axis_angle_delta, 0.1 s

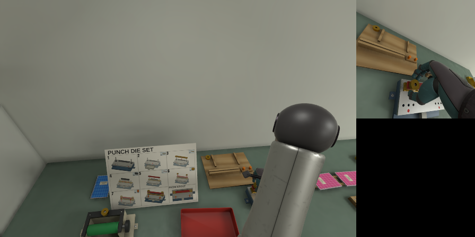R 435 -271 102, -1 0 -100, 93 -38 -1, 35, tips 15 22 124, 23 72 126, 7 72 125, -10 41 66, -21 40 59. Base. Camera 28 144 845, 79 -8 -61, -10 -100 0

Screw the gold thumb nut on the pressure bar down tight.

position: 0.1 -0.1 0.2; rotation: 0.00 -0.04 1.00 23.0; gripper: 3.6; thumb: 0.0 0.0 0.0; index: 0.0 0.1 0.0; middle: 0.0 0.0 0.0; ring: 0.0 0.0 0.0; little: 0.0 -0.1 0.1
base: 0.0 0.0 0.0
